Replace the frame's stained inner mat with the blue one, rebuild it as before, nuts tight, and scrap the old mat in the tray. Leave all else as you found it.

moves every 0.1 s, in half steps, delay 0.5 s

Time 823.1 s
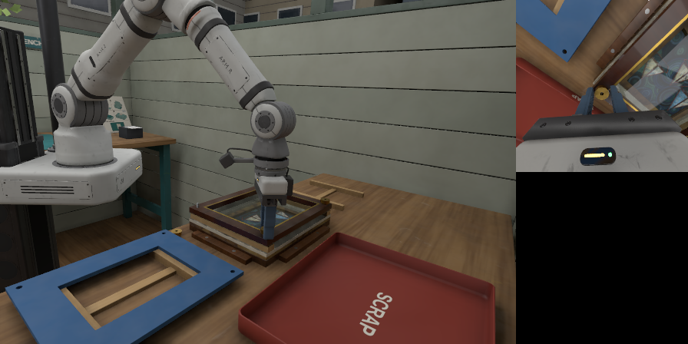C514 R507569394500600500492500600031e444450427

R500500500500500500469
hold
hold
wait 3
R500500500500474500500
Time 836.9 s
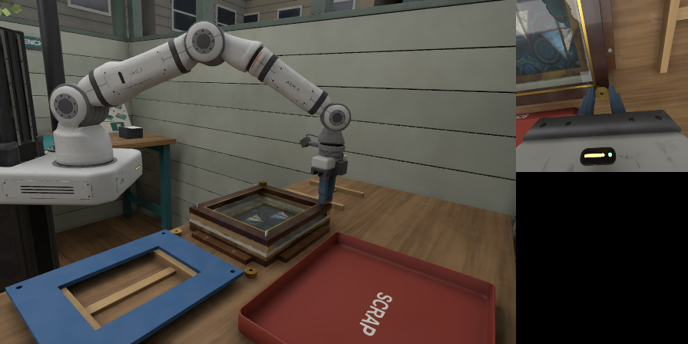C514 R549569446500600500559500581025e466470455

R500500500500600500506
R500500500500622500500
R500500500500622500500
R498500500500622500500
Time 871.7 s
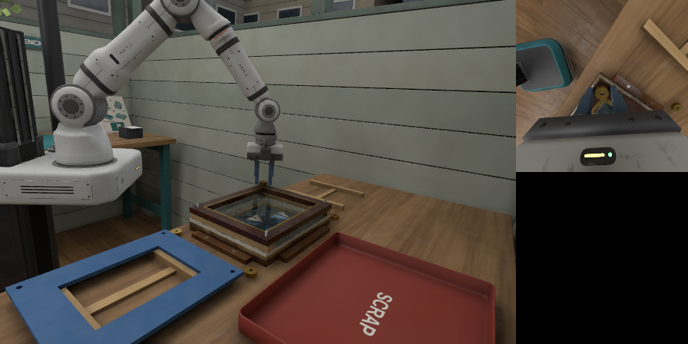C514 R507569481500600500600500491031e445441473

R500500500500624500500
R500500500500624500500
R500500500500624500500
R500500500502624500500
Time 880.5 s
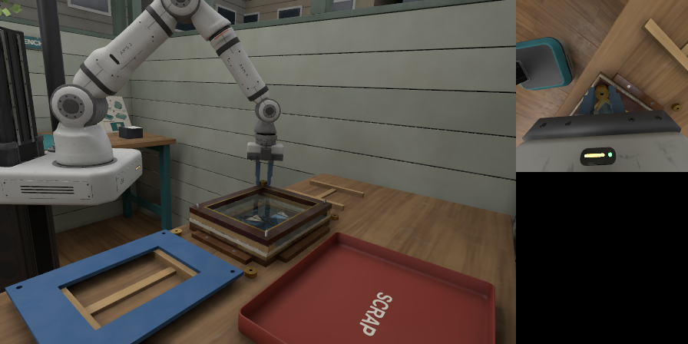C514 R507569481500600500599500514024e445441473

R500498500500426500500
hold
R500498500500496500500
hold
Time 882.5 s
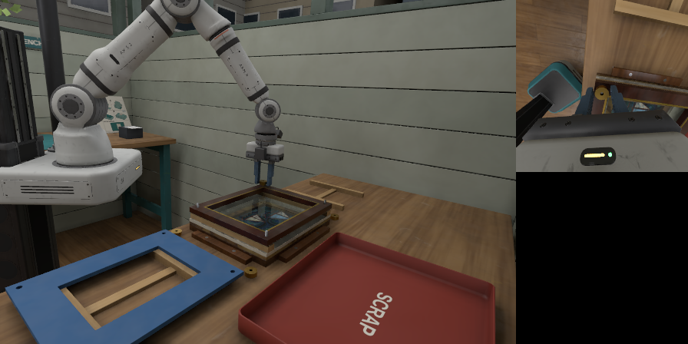C514 R507569481500600500586500448031e445441473

R500500500500624500500
R500500500500624500500
R500500500500624500500
R498500500500622500500
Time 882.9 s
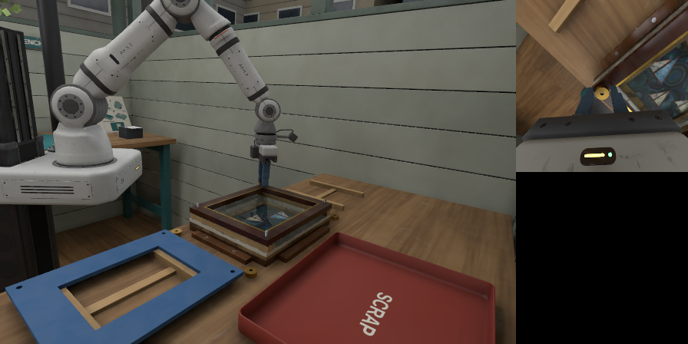C514 R507569481500600500513500401031e445441473

R498500500500622500500
R500498500500624500500
R500498500500624500500
R500500500500624498500
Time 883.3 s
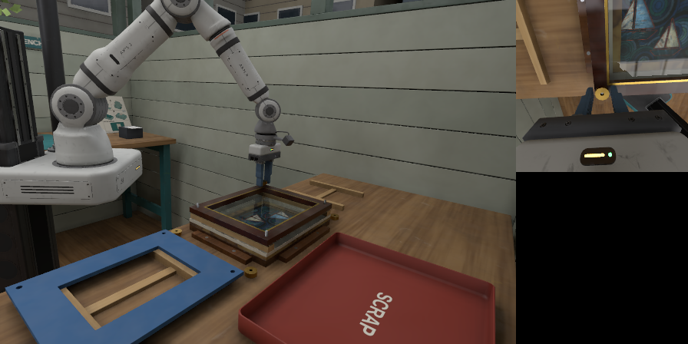C514 R507569481500600500423500436031e445441473

R500500500500608498484
R500500500500524500500
R500500500500434500500
R500500500500386500500
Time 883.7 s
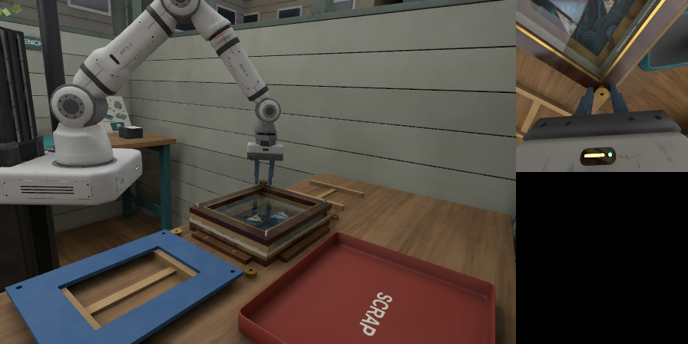C514 R507569481500600500400500509031e445441473

R500498500500376500500
R500498500500376500500
R500498500500376500500
R500498500500376500500
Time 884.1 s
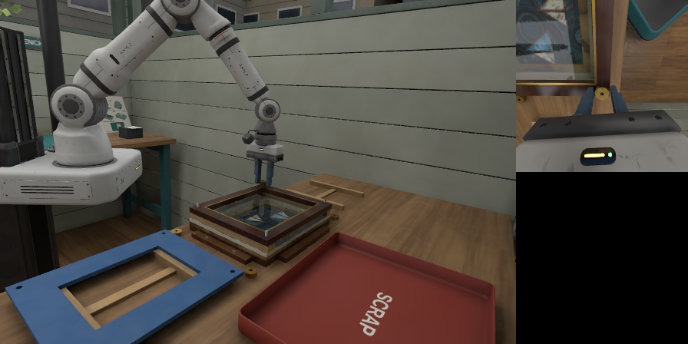C514 R507569481500600500413500549026e445441473

R500498500500376500500
R500498500498378500500
R500498500498378500500
R500498500500376500500
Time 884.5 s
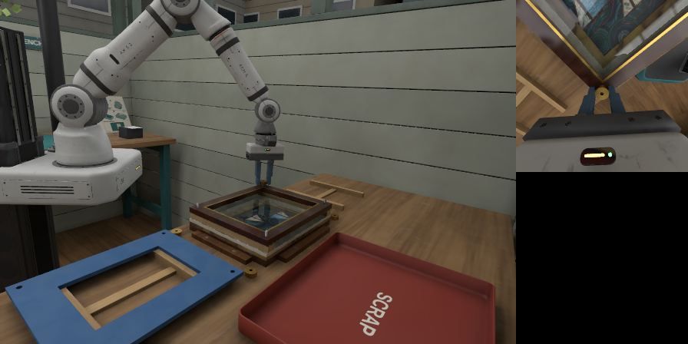C514 R507569481500600500412500453024e445441473

R500498500500376500500
R500498500500376500500
R500498500500376500500
R500498500498376500500
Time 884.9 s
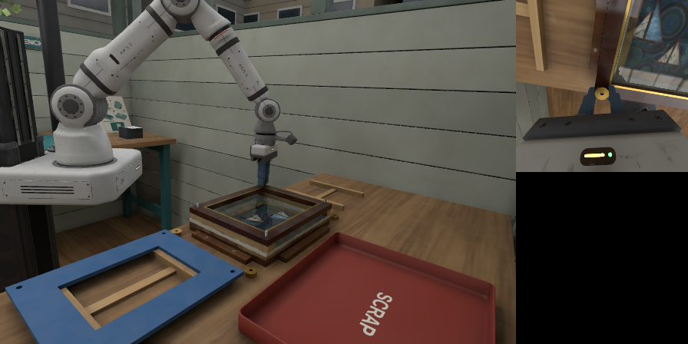C514 R507569481500600500481500402024e445441473

R500498502498376498500
R500498502500376498500
R500498502500376500500
R500500502500376500500
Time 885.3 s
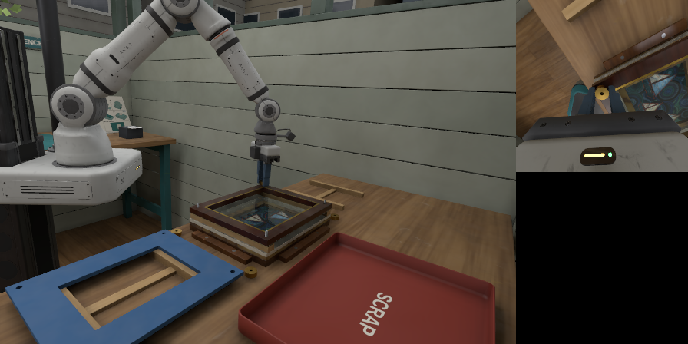C514 R507569481500600500556501417024e445441473

R500500502500376500500
R500500502500376500500
R500500502500376500500
R500500502500376500500
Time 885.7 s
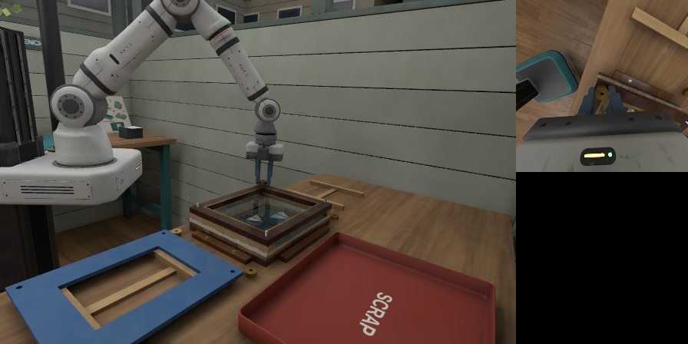C514 R507569481500600500600500492024e445441473

R500500500500386500500
R500500500500426500500
hold
hold
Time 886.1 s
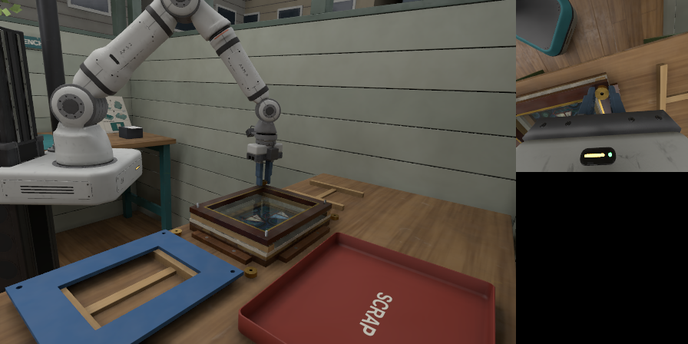C514 R507569481500600500560500580024e445441473

hold
R500500500500500500510
R500500500500500500507
hold
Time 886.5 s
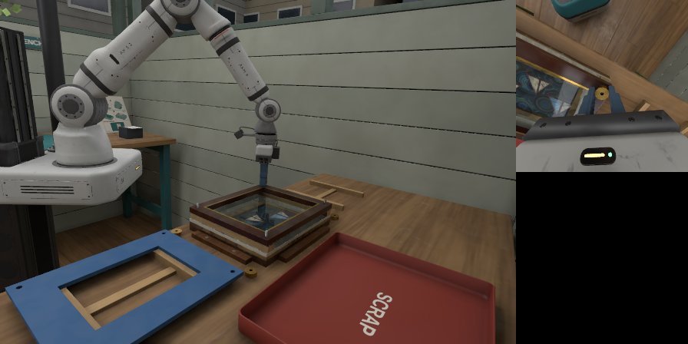C514 R507569481500600500509500600024e445441473

hold
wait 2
R498498500500526500500
R498498500500570500500
R500500500500602500500
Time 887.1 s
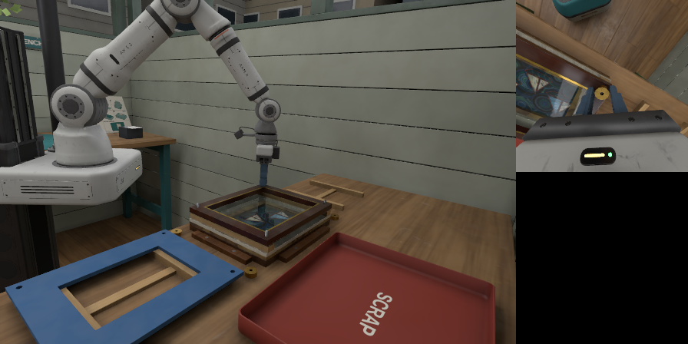C514 R507569481500600500509500600031e445441473

R500500500500614500500
R500500500500618500500
R500498500500618500500
R500500500500616500500
R500500500500616500500
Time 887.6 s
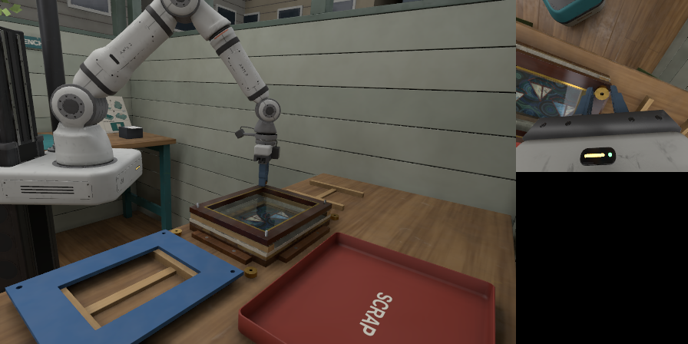C514 R507569481500600500531500595031e445441473

R500500500500616500500
R500498500500616500500
R500500500500616500500
R498500500500616500500
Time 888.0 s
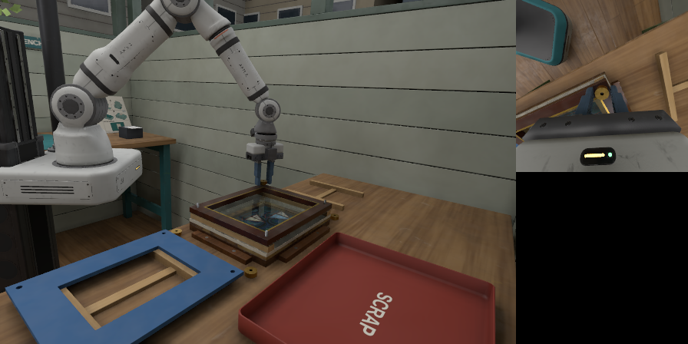C514 R507569481500600500592500540031e445441473

R498500500502618500500
R500498500502618500500
R500500500500616500500
R500500500500616500500
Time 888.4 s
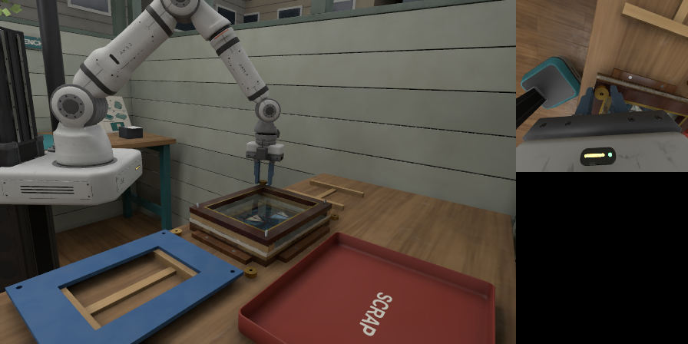C514 R507569481500600500586500449031e445441473

R500500500500616500500
R500498500500616500500
R500500500500616500500
R500500500502618500500
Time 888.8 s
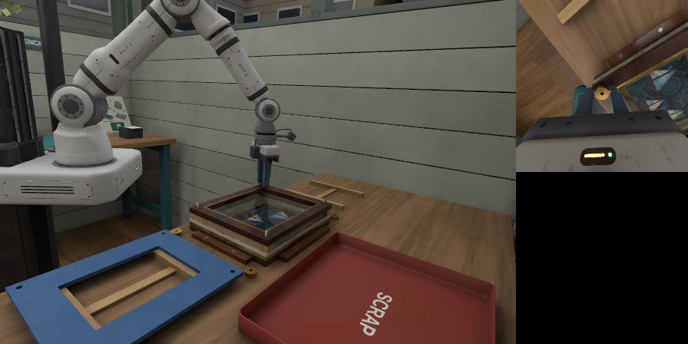C514 R507569481500600500529500404031e445441473

R500500500502618500500
R500500500500616500500
R500500500500616500500
R500498500500616500500
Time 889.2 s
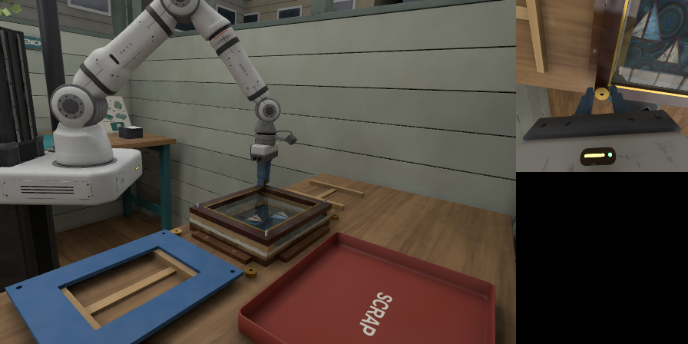C514 R507569481500600500439500420031e445441473

R498498500500616500500
R498500500500616500500
R500500500500592500500
R500500500500548500500
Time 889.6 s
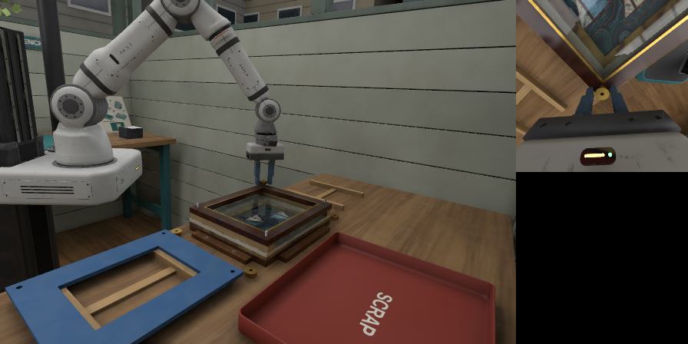C514 R507569481500600500400500493031e445441473

hold
hold
hold
R500500500500498500469
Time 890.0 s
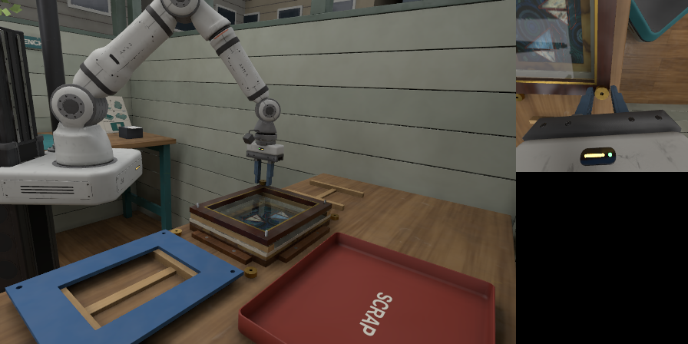C514 R507569481500600500421500562031e445441473

hold
hold
hold
hold
hold
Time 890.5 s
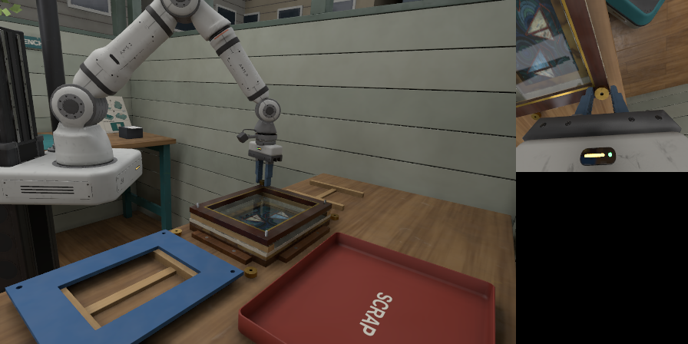C514 R507569481500600500436500577031e445441473

R500498500500476500500
R500498500500430500500
R500498500500396500500
R500498500500386500500
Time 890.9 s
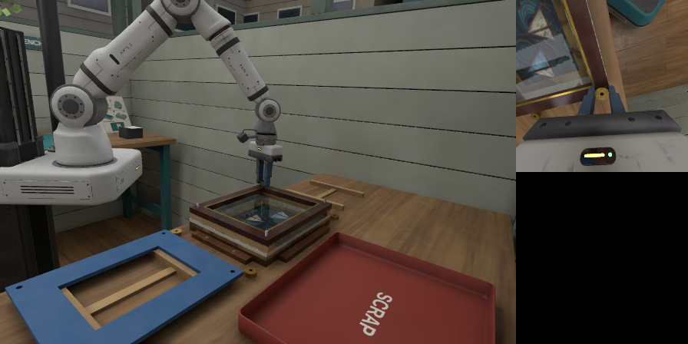C514 R507569481500600500436500576024e445441473

R500498500500384500500
R500498500500384500500
R500498500500384500500
R500498500500382500500
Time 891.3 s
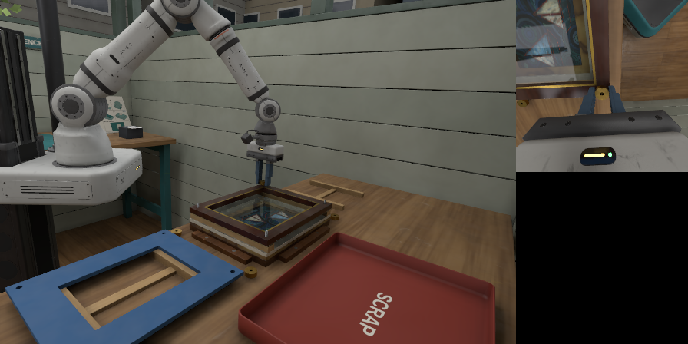C514 R507569481500600500410500543024e445441473

R500498500500382500500
R500498500500384498500
R500498500500384498500
R500498500500384500500
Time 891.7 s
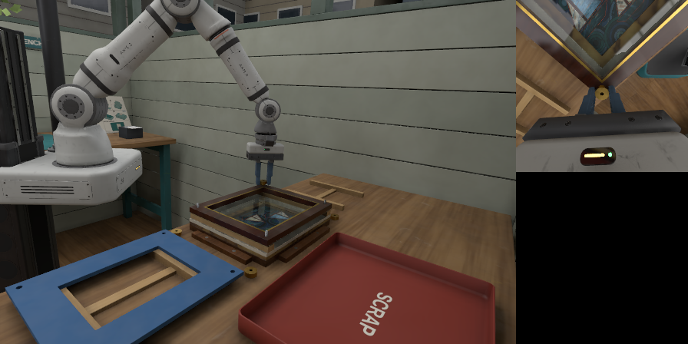C514 R507569481500600500408500461024e445441473

R500498500500384500500
R500498500500382500500
R500498500500382500500
R500498500500384498500
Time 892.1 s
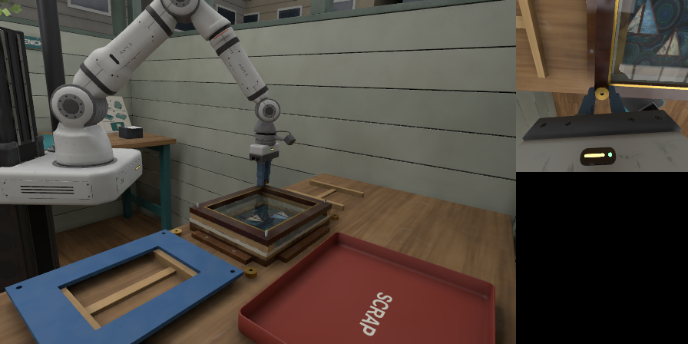C514 R507569481500600500468500405024e445441473

R500498500500384498500
R500498500498382500500
R500498500498382500500
R500498500500384500500
